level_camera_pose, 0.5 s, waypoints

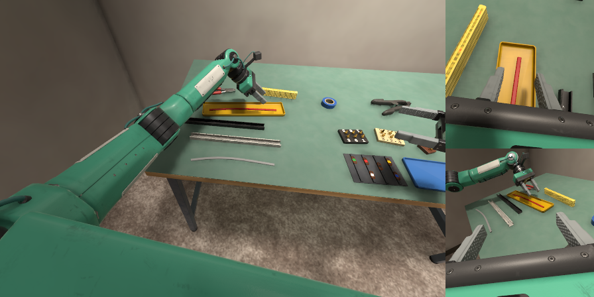R 481 353 371, -81 17 56, 58 2 82, 110. L 166 487 668, 73 68 -4, -7 1 -100, 49. Camera 564, 0 78 62, 100 0 0
R620588343419517556558502582110 L541622417573568496493501400049

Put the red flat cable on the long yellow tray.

R620588343419517557558502582110 L532606417573569495493501400070
